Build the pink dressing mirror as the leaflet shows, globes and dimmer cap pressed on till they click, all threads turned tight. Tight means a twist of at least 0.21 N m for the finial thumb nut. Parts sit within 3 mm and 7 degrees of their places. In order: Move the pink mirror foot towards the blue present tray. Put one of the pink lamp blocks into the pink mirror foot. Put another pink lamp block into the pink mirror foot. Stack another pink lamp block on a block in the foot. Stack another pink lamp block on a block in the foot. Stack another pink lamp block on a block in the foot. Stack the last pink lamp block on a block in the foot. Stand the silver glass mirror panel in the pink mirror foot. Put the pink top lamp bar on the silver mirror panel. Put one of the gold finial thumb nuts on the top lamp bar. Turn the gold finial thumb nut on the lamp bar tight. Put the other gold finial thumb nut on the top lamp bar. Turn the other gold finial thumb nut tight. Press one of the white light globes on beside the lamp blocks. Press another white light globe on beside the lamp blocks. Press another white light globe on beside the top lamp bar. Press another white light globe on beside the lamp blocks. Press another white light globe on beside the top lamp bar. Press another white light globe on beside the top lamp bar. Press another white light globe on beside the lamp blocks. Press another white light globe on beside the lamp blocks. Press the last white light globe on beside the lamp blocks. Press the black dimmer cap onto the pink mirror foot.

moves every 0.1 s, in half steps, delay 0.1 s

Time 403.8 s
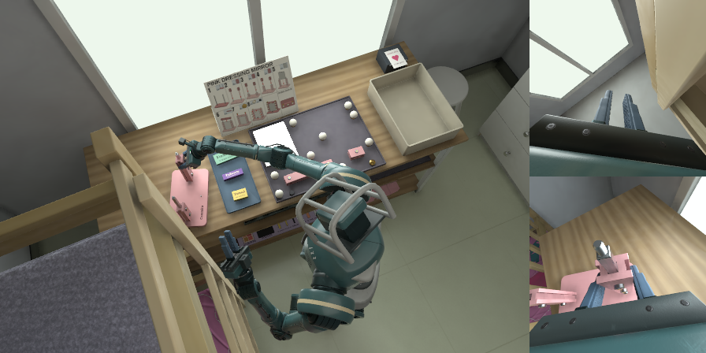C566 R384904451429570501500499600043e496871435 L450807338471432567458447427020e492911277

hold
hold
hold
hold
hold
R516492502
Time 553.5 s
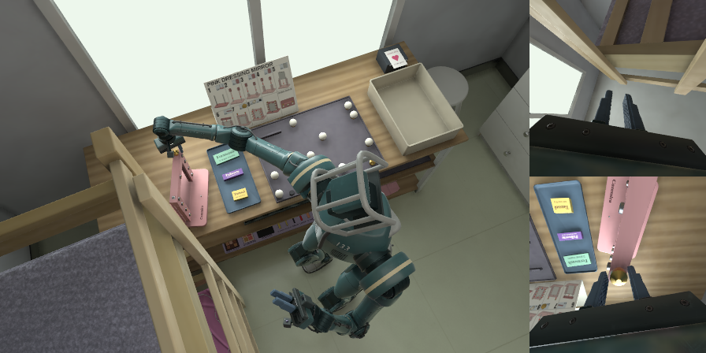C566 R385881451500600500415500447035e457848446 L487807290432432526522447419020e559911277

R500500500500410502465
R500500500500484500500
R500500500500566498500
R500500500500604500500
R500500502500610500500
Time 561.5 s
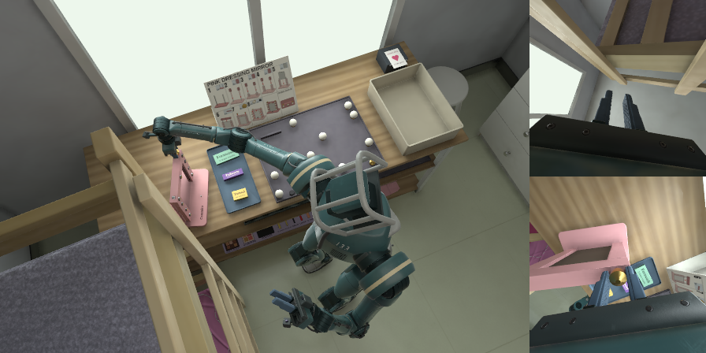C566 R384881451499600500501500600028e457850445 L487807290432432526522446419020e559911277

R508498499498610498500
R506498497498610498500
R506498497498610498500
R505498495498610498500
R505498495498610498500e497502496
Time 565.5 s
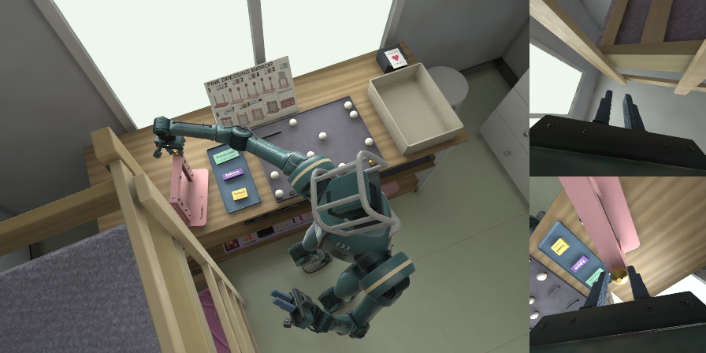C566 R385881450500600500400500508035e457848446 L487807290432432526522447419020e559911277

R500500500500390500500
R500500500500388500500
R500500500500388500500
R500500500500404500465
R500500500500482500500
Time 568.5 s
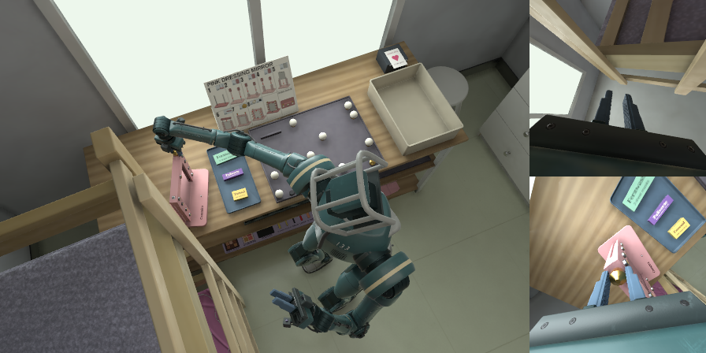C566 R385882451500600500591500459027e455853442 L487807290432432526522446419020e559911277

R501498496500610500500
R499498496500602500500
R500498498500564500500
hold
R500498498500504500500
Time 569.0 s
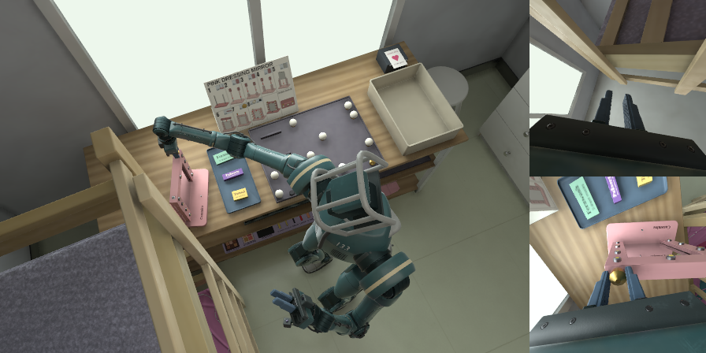C566 R385882451500600500518500402027e455854441 L487807290432432526522446419020e559911277

hold
hold
R500496498500454500510
R500496498500406500508
R500498498500390500500
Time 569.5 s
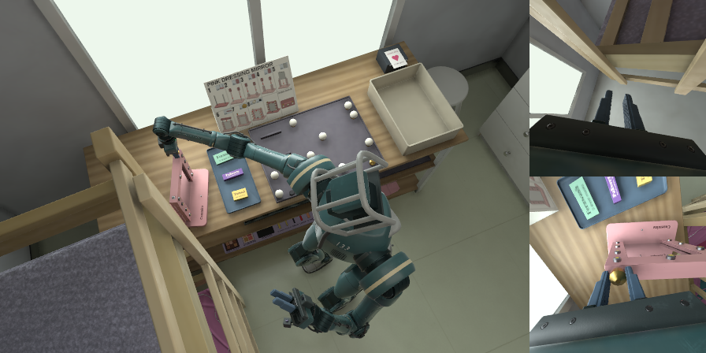C566 R385882451500600500517500402027e455854441 L487807290432432526522446419020e559911277

R500500500500390500500
R500500502498390500500
R500500502500390500500
R500500500500390500500
R500500500500390500500e501488510
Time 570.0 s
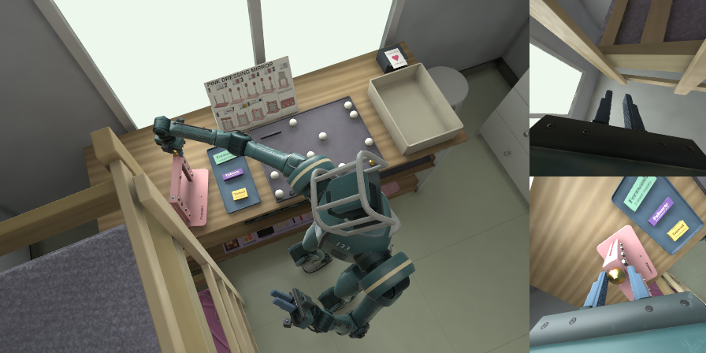C566 R385881451500600500596500474035e456852442 L487807290432432526522447419020e559911277

R500500500500388500500
R500500500500390500500
R500500500500390500500
R500500500500390500500
R500500500500390500500
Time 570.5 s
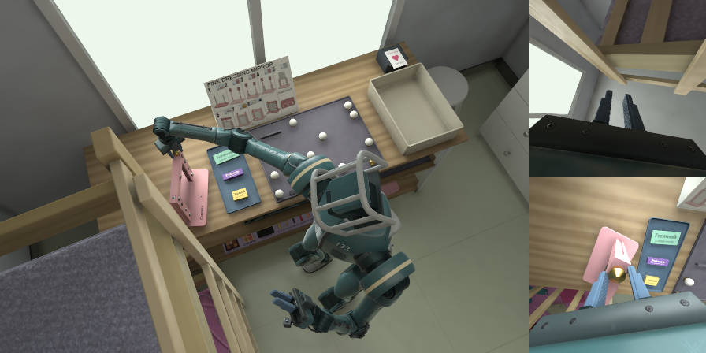C566 R385881451500600500571500570035e456851444 L487807290432432526522447419020e559911277

R500500500500390500500
R500500500500390500500
R500500500500404500465
R500500500500482500500
R500500500500564500500
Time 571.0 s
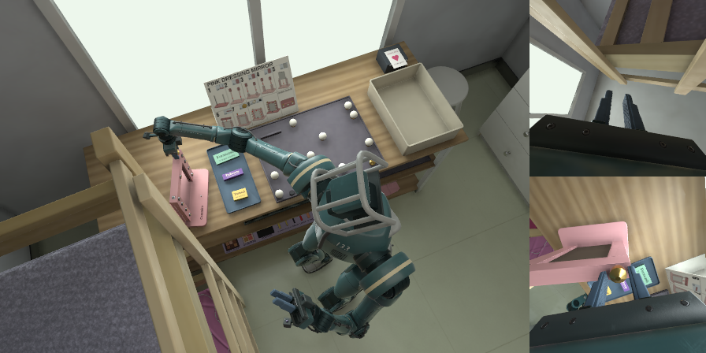C566 R385881451500600500480500598032e457850445 L487807290432432526522447419020e559911277

R500500498500604500500
R500500498500610500500e496498499
R500500500500610500500
R500500500500612500500
R500500502500612500500
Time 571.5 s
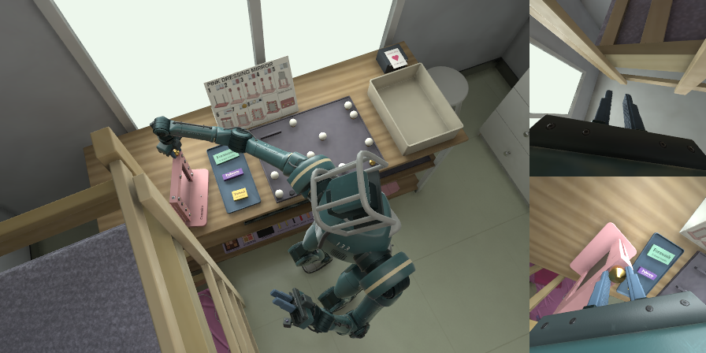C566 R385881450500600500559500581028e457850445 L487807290432432526522447419020e559911277

R502500502500610500500
R502498502500610500500
R502498502500610500500
R502498502500612500500
R504498501500612500500
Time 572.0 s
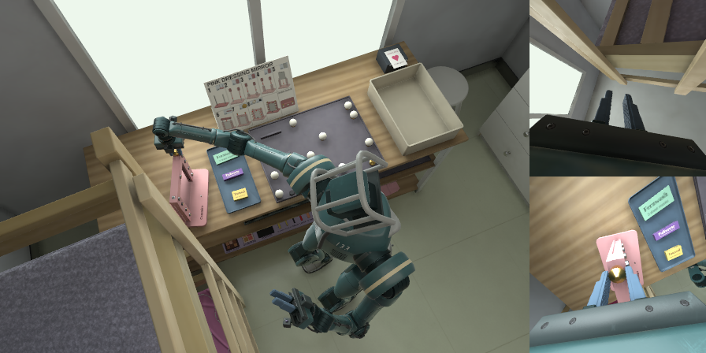C566 R385881450500600500599500490028e456852443 L487807290432432526522446419020e559911277

R504498501500610500500e498502500
R504498501500610498500
R506498501500612498500
R506498501500604498500
R506498501500564498500
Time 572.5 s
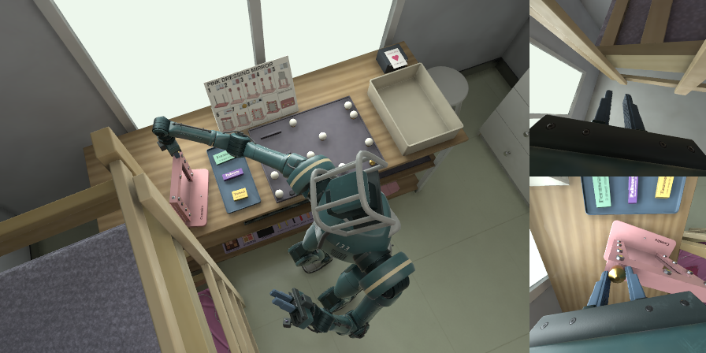C566 R385881450499600500541500409028e455853441 L487807290432432526522446419020e559911277

R506498501500524498500
hold
R506498499
R506498499500502498510
R504498499500502498507
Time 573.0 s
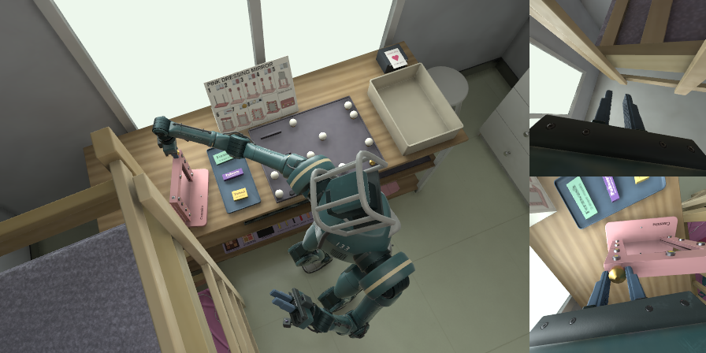C566 R385881451499600500514500401028e455854440 L487807290432432526522446419020e559911277

R500498500500494500500
R498502500500458500500
R498502500500420500500
R500498500500404500500
R500498500500402500500
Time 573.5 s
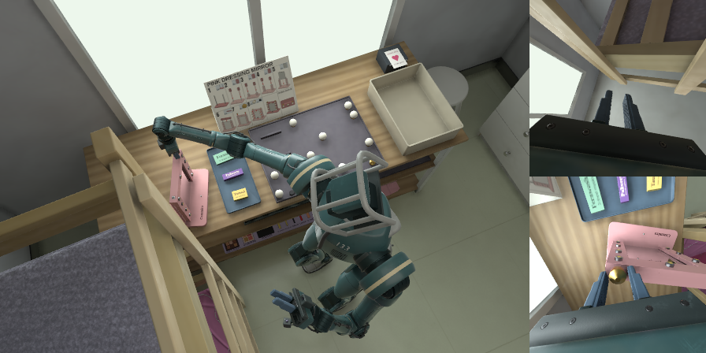C566 R385881451500600500534500406035e455853441 L487807290432432526522447419020e559911277

R500500500500400500500
R500500500500414500465
R500500500500488500500
R500500500500566500500e498498500
R500500500500604500500
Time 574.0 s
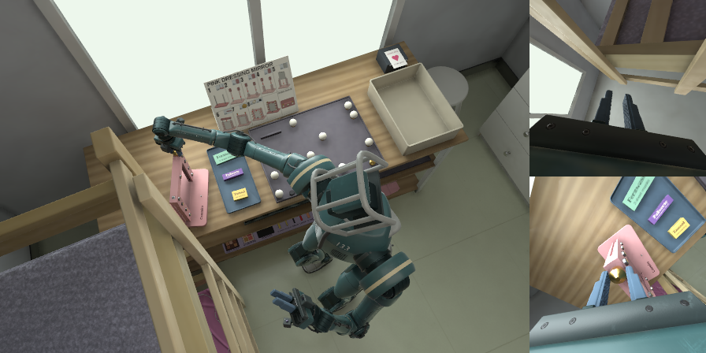C566 R385881451500600500592500460029e455852442 L487807290432432526522447419020e559911277

R500500500500604500500
R500500500500566500500
R500500500500526500500
hold
hold
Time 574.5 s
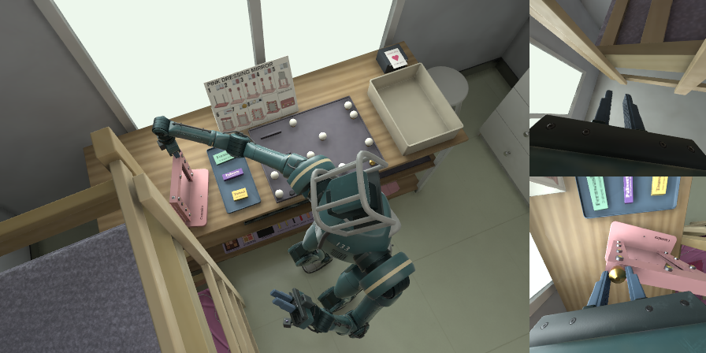C566 R385881451500600500543500410028e455853441 L487807290432432526522446419020e559911277

R500500500500502500512
hold
hold
hold
R500496500
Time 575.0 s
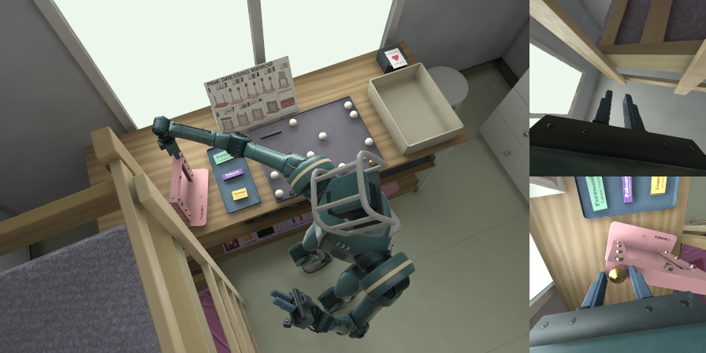C566 R385881451500600500542500409040e455853441 L487807290432432526522447419020e559911277

R500476500
R500452500e491466495
R500442498e498452502
R500448500e499452504
R500470502e500472502
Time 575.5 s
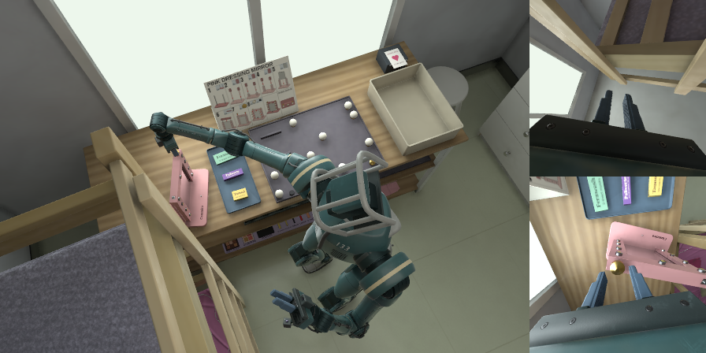C566 R385873450500600500542500409040e454846440 L487807290432432526522447418020e559911277

R500490500
hold
hold
R500500500 B500500499
B501502493
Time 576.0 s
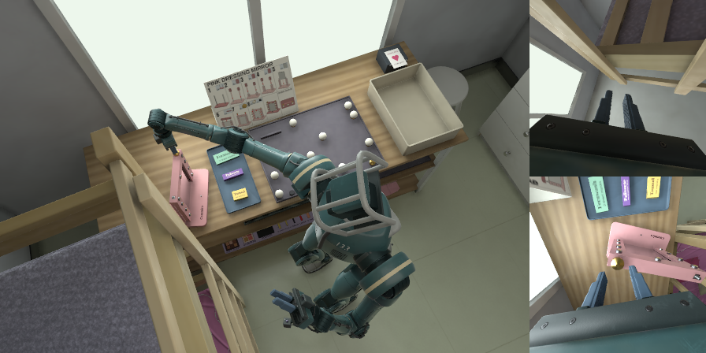C566 R385869451500600500541500409040e454843440 L487807290432432526522446419020e559911277

B502506481
B503511467
B504514455
B505517444
B506520436
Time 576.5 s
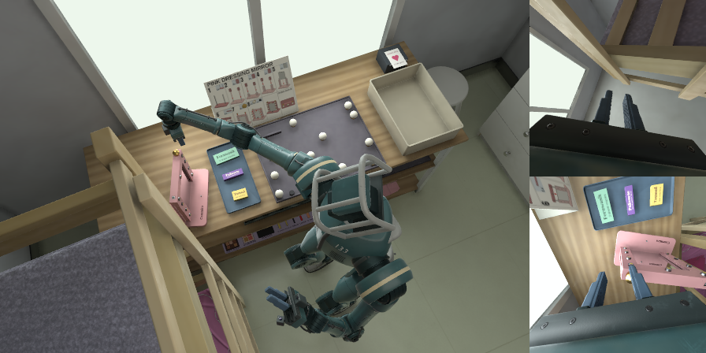C566 R395869462500600500533500406040e462843446 L482807293435432532515447417020e553911274

B507522430
B508522427
B508522426
B507522428
B506520433
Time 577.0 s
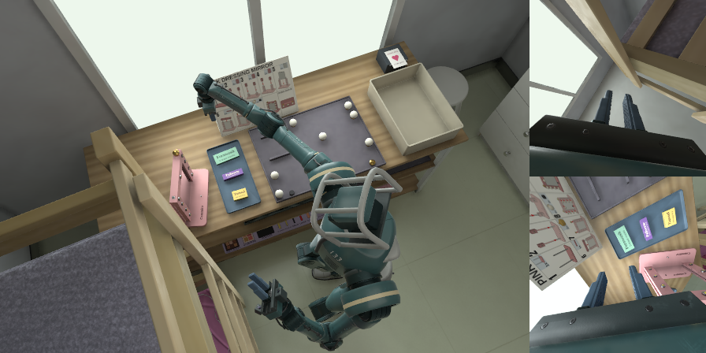C566 R430869491500600500507500400040e490843457 L469807304445432548492447416020e532911267

B506518440
B505515450
B504512461
B502508474
B501504487
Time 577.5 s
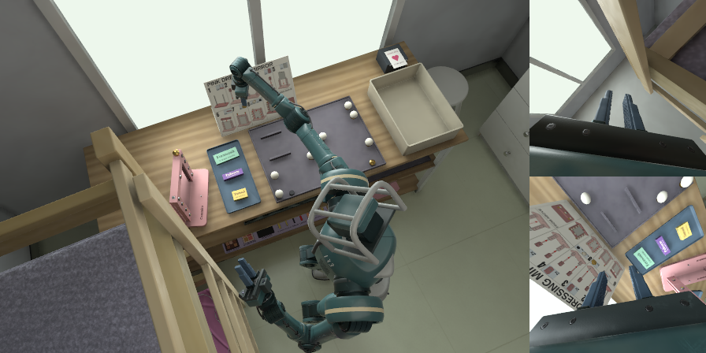C566 R462869506500600500486500401040e514843460 L461807316457431559475447419020e515911266

B500502493
B499504486
B497508472
B496512458
B495516447
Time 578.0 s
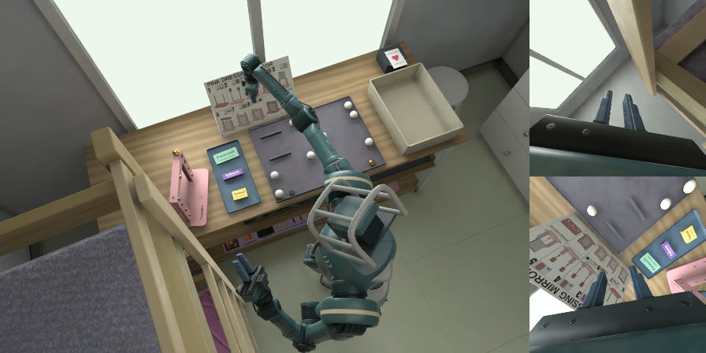C566 R474869509500600500479500402040e523843460 L460807320461432562469447421020e511911266

B495519439
B494521432
B494522428
B494522426
B494522427
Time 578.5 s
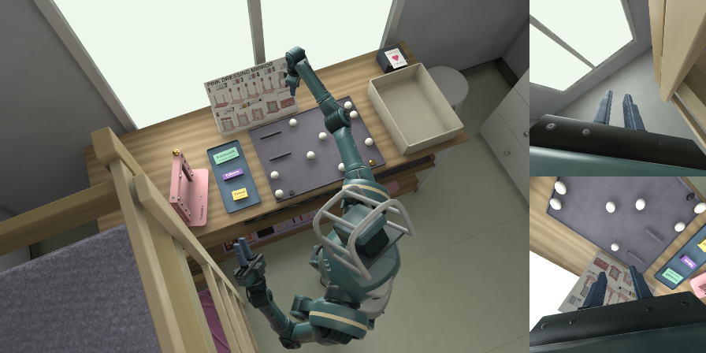C566 R520869514500600500457500410040e556843455 L462807333477432569452447431020e498911270

B494521430
B495519437
B496516446
B496513456
B497510467
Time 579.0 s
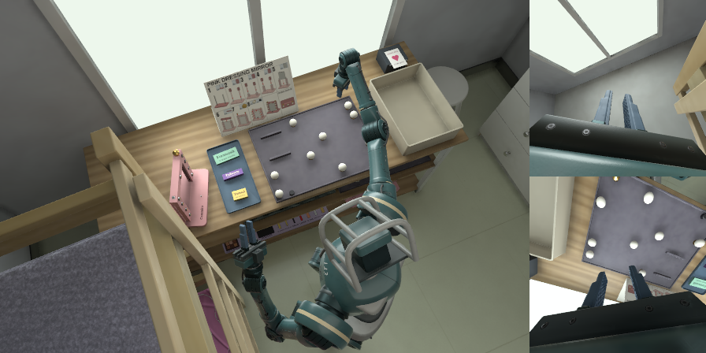C566 R565869509500600500437500422040e588843442 L467807346493431572437447444020e486911276

B498506480
hold
hold
hold
hold
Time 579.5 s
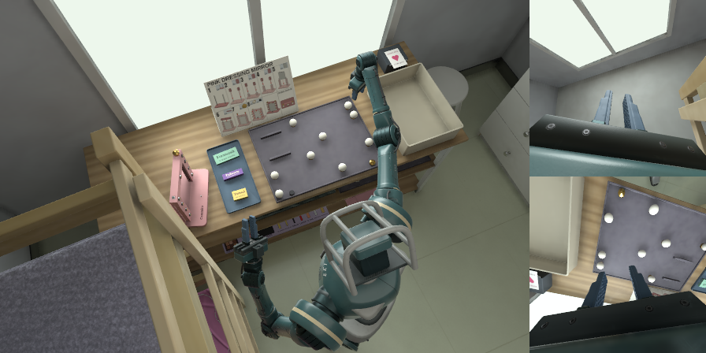C566 R580869504500600500431500428040e596843437 L469807350499432573432447449020e483911279

hold
hold
R506516487507482505506e559526486
R512530470513462508500e613532472
R518538459517448508500e639506454
R520546453521434509500e647466437
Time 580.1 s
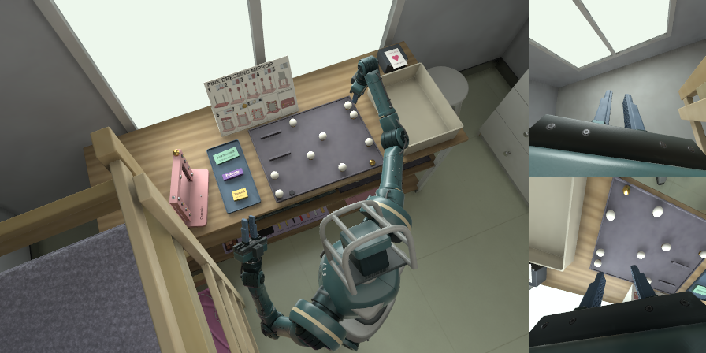C566 R582872502497600505441502419046e608847434 L469807350499432573432446449020e483911278

R521552447525422508500
R529554447527414504500
R534554453526410498500
R537556460525410494500
R539556464525412488500
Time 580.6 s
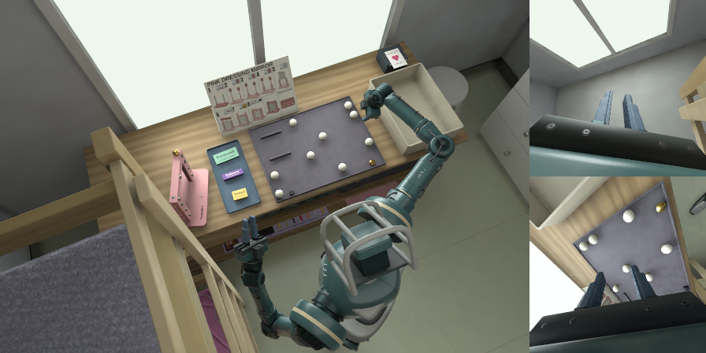C566 R588884490485597521501521402046e639830415 L469807350499431573433446449020e483911279

R542558468522412483500e529490464
R540562468519412479500
R538570466512410474500
R535576463508412471500
R528584456500414470500
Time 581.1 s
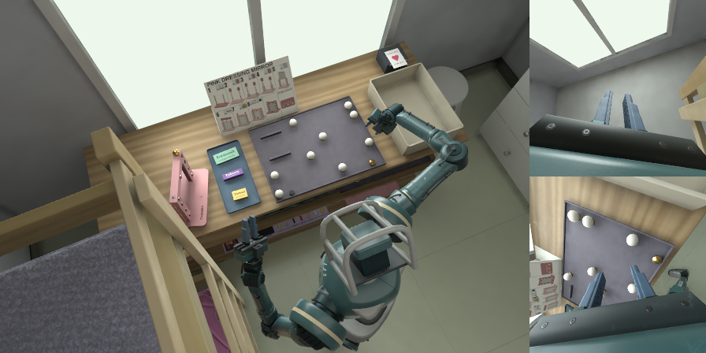C566 R599903480480595524580530449046e646826406 L469807350499432573432447449020e483911279

R521590449494420471500
R514590443488430473500
R508588442484438476500
R505576449483450480500
R502560459486464486500
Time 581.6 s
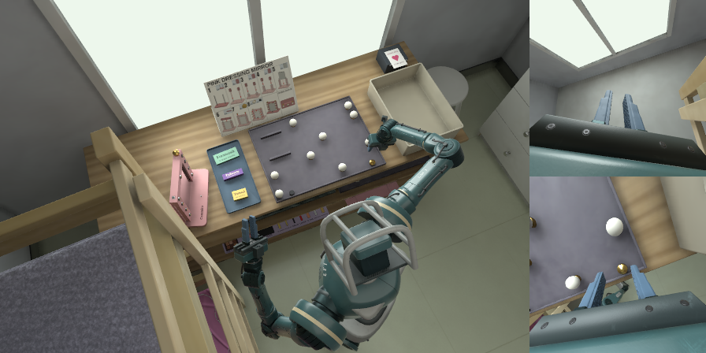C566 R604927466493600507599505515046e643829411 L469807350499432573433446449020e483911279

R501534476493480491500
hold
hold
hold
hold
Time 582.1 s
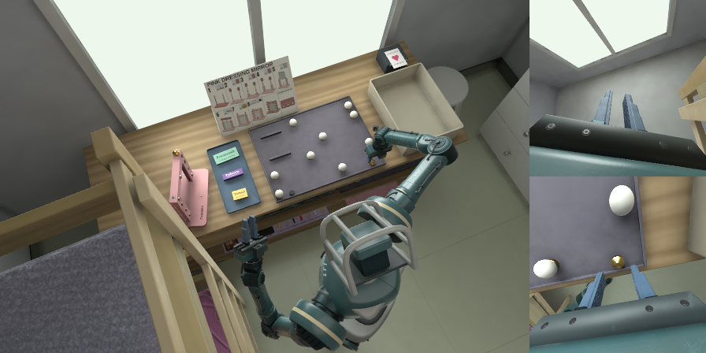C566 R604935460500600500595500532046e640832415 L469807350499432573432447449020e483911279

hold
R501518504
R501538506
R501542504
R500536502500502502500
R500532500
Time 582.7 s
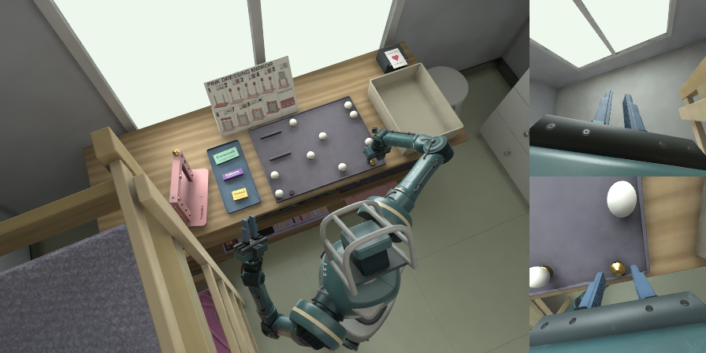C566 R604942461500600500595500531046e638835417 L469807350499432573433446449020e483911279

R500530500500500500460
R500520500500498500460
R500508500500500500460
R500502500500500500466
hold
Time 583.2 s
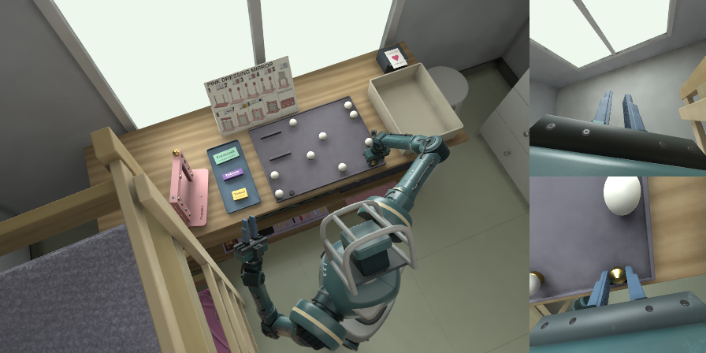C566 R604947461499600500595501531028e636838419 L469807350499432573433447449020e483911279

hold
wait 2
R500468498
R498436502500498500500
R492418515500484498500
R482418529497466496500
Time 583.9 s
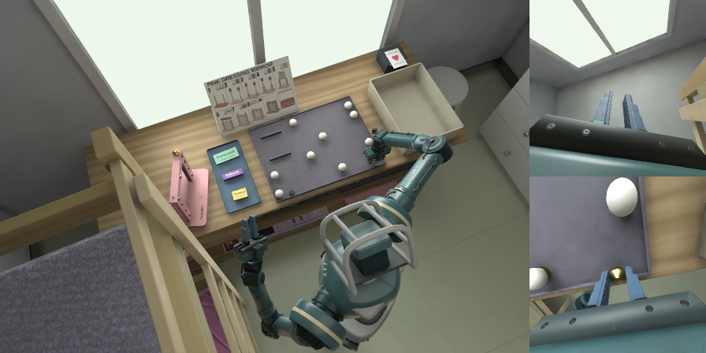C566 R604941461499600500595500532027e638835417 L469807350499432573433446449020e483911279

R467434551497440494500
R453452567495418493500
R447456568495408493500
R444450563495408495500
R443444555493408497500
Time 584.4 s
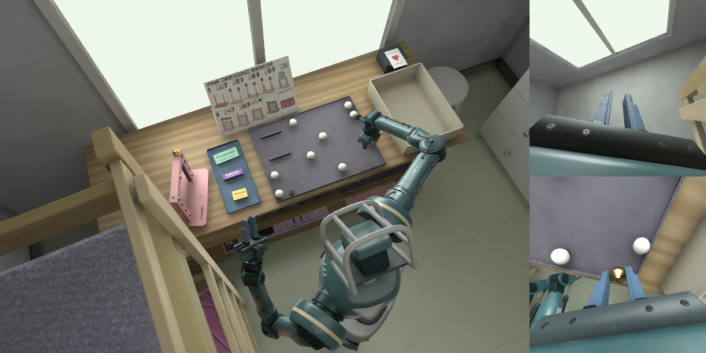C566 R594924475505600498560498580027e633839421 L469807351499432573433446449020e483911279

R440442549492406497500
R439440541492406499500
R436436533492406501500e445516528
R433434526494408503500e445506526
R430434518494408503500e447500522
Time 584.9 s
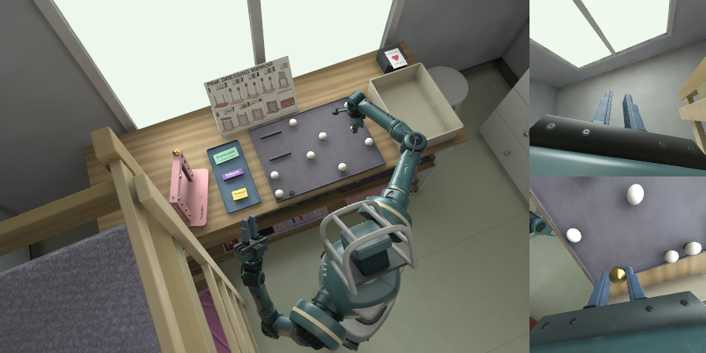C566 R578907487509600497477505597027e619847430 L469807350499432573433447449020e483911279

R429436510493406505500
R426436503493406505500
R423440495495408507500
R421442487497408508500
R418446477497406508500
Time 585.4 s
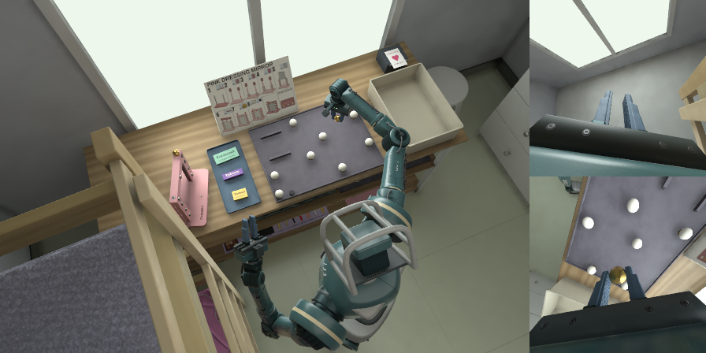C566 R558889489507600498410507544027e604847435 L469807350499432573433447449020e483911279

R417450469499408508500
R427460468499422508500
R441472472499438506500e474488504
R467486484501464504500
R489496493
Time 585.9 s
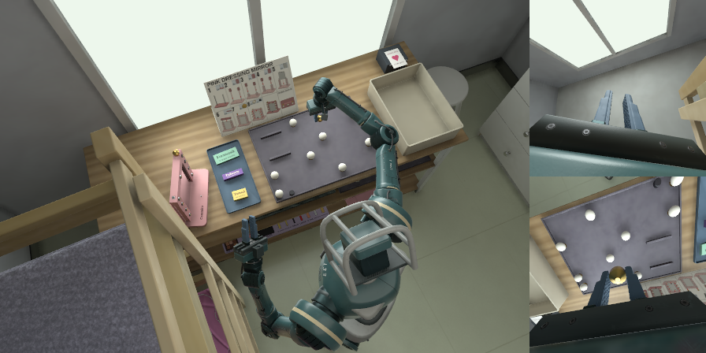C566 R538877482501600500405500469027e594844437 L469807350499432573433447449020e483911279

hold
hold
hold
hold
B500499503
B501496513
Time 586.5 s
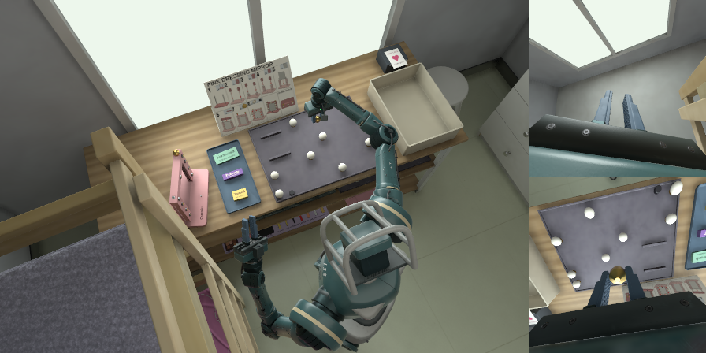C566 R536877481500600500407500464027e593844437 L469807350499432573433447449020e483911279

B503492526
B505489539
B506486550
B507483560
B508480567
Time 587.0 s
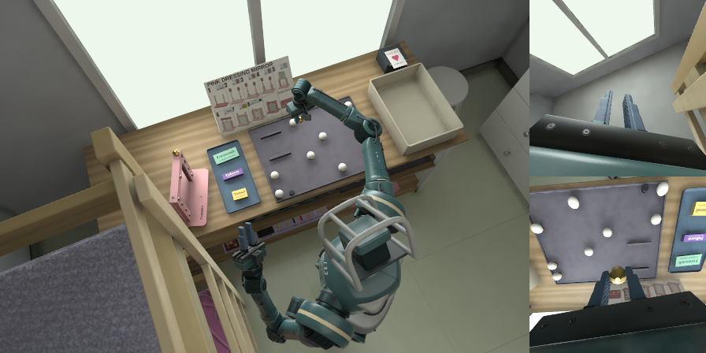C566 R514877482500600500412500452027e580844445 L465807343489432572440447440020e488911275

B509479572
B509479574
B509479574
B509480571
B508482565
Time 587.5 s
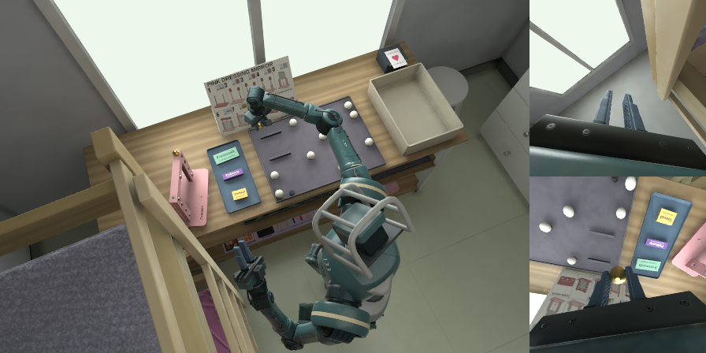C566 R470877475500600500429500430027e544844457 L461807328470432567459446426020e502911268

B507484556
B505487546
B504490535
B502494522
B501497510
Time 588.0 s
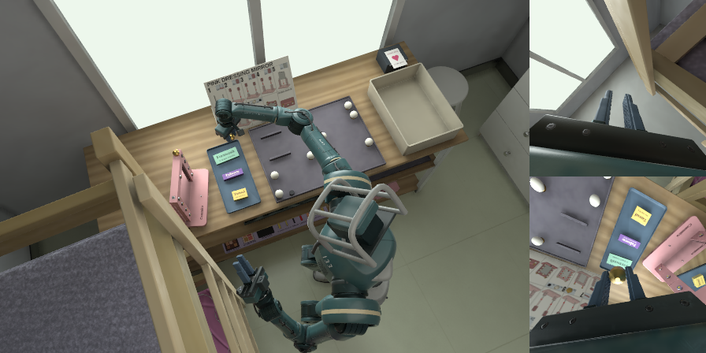C566 R443877464500600500443500418027e516844459 L460807317459432560473446420020e512911266

B500497508
B499494518
B497490532
B496486545
B496483556
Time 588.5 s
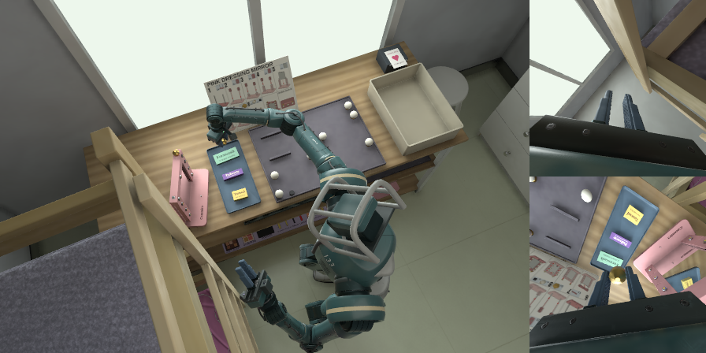C566 R434877457500600500449500414027e508844459 L463807313454432557479447418020e517911266

B496480565
B496478571
B496477574
B496477574
B496477572
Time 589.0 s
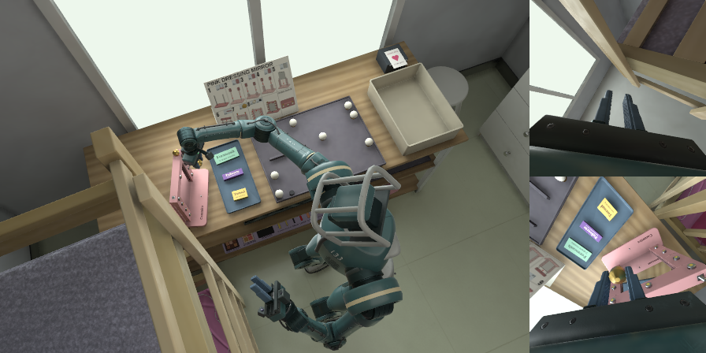C566 R408877432500600500473500404027e481844453 L473807300441432543501446416020e537911268

B496479568
B496481561
B496484551
B497488540
B498492527
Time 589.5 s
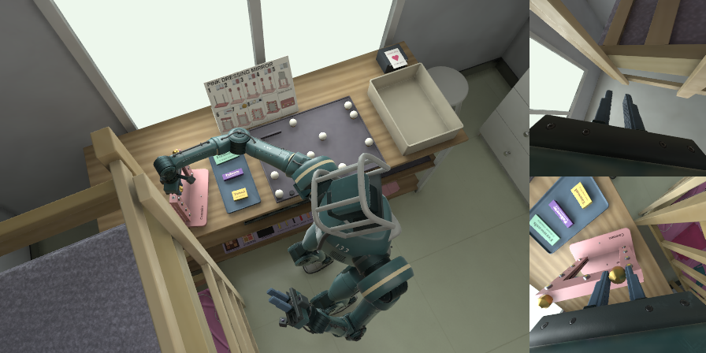C566 R392877405500600500496500400027e456844440 L485807291433432528520446418020e556911275

B499496514
hold
hold
hold
hold
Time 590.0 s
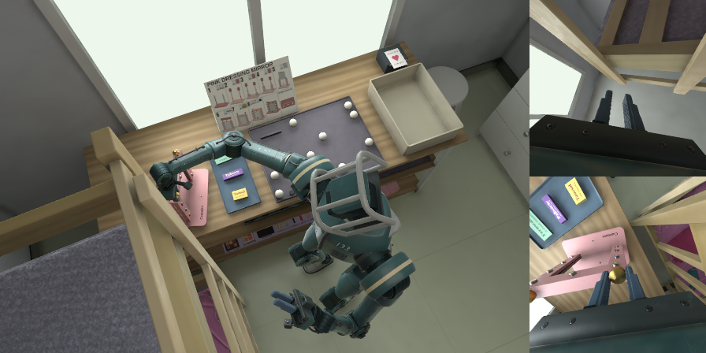C566 R390877400500600500500500400027e451844437 L487807289432432526523446419020e560911277

R484502504
R471504508
R474510504
R486514502
R496510503
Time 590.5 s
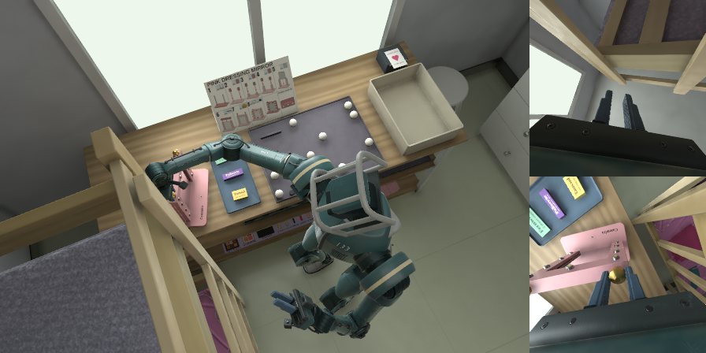C566 R385879401500600500500500400027e450843434 L487807289432432526523447419020e560911277

R501504504
R499502504
R496502503
R496502501
R496502499
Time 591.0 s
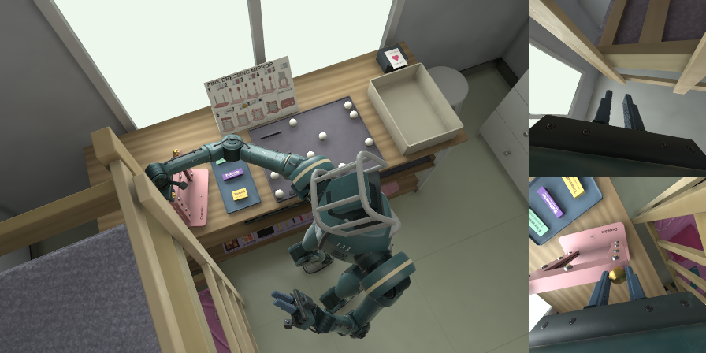C566 R385879401500600499500499400027e450844433 L488807289432431526523447419020e560911277

R499502496
R501502496
R504502499
R504500499
R505502503
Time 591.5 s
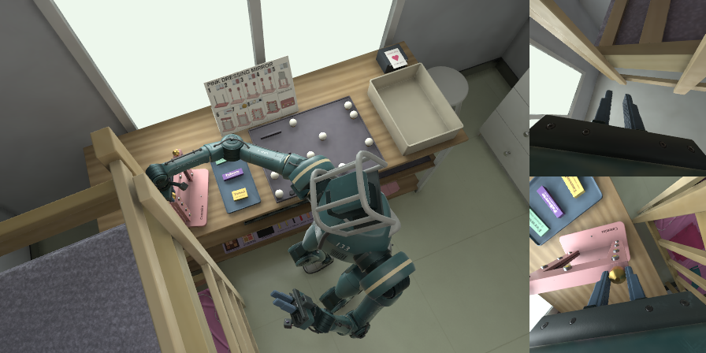C566 R385880401499600500500500400027e450844434 L487807289432432526523446419020e560911277

R505502505
R503502506
R501502506
R497504507
R497504505
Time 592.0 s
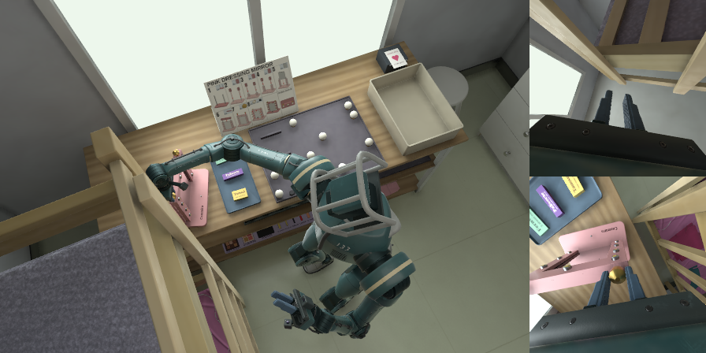C566 R385880401499600500500500400027e450844434 L487807289432432526523447419020e560911277

R499506504
R500506502500508500500
R500506502500544500500
R500506502500582500500
R500506502500600498500
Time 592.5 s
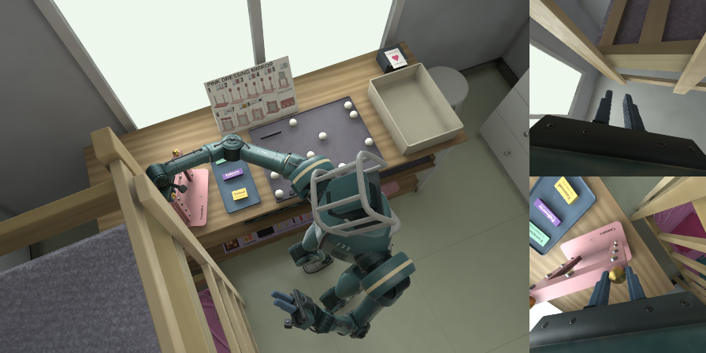C566 R385880401499600500478500402027e450844434 L487807289432432526523447419020e560911277

R500506502500604498500
R500506502500606500500e501498504
R500506502500606500500
R500506502500604498500
R500506502500604498500
